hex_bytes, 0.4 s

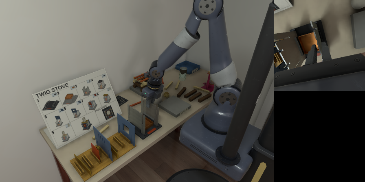R 64 624 845, -12 98 13, 74 0 67, 16. Base. Camera 748, 0 54 84, 100 1 0

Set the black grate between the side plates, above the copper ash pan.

8107F56B27FC7FF80DDBB800800800
